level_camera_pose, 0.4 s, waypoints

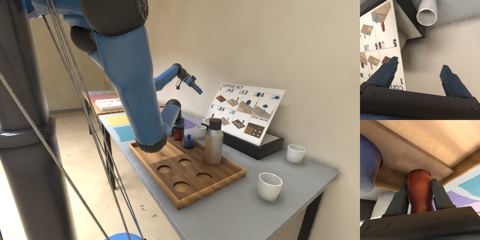R -6 380 935, 11 87 49, -98 0 21, 47. L 143 161 1213, 74 67 -3, 3 0 100, 89. Base. Camera 1233, 1 30 96, 100 -2 0
R498595484511587549402500521047 L536540553574567497503500600089 B500500500

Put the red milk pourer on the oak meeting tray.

R498596484511587549402500521062 L536540553574567497504500600089
